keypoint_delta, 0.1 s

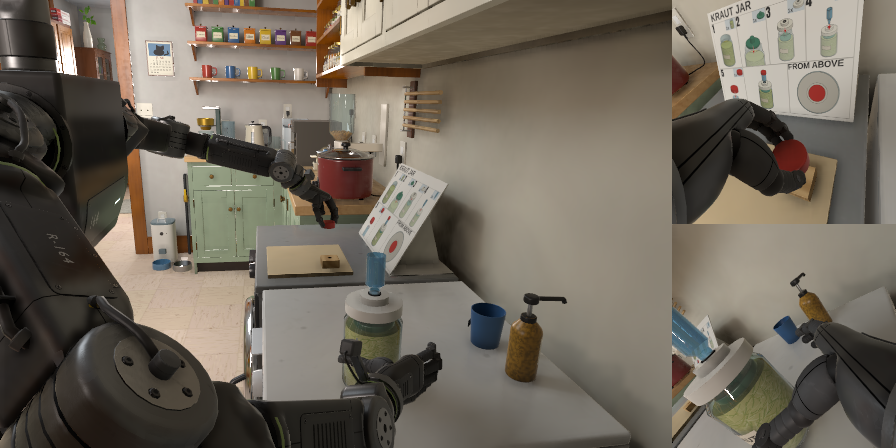R 85 367 606, -22 17 96, 97 0 23, 81, tips 13 -31 89, 18 110 89, 4 110 91, -11 111 87, -26 104 71. L -15 324 1200, 30 93 -23, -62 1 -79, 33, tips 12 -16 104, 20 -61 105, 5 -62 105, -9 -36 47, -18 -35 43. Base. Camera 1324, 1 26 96, 100 -2 0

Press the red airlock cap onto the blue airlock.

R500500500504500501496500499t500500500i500501499m500500500r500500500l500501498 L516469440496499503486500472t502482496i499510498m500509498r500500500l500500500 B500500500
